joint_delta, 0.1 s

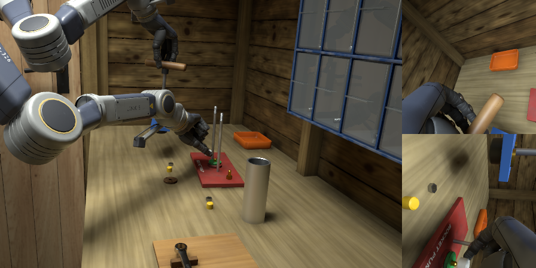R joints 4 43 -64 63 29 -29 -51, 613 107 62, 74 -1 -67, 2 100 0, 7, tips 15 31 124, 15 61 125, 7 45 63, -10 43 56, -22 41 51. L joints -54 72 63 106 -78 -83 1, 498 236 283, 0 0 -100, -71 -71 0, 19, tips 16 -25 125, 22 -64 125, 5 -54 126, -13 -54 122, -28 -57 109. Torso joints 621. Base. Camera 429 -817 377, 17 95 -27, 99 -16 5

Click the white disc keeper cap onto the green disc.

R477523501456528522490493t501507498i501493498m500500500r500500500l501499501 L500501499500499499499485t500487497i500501500m500510495r500500500l500500500 B500500500
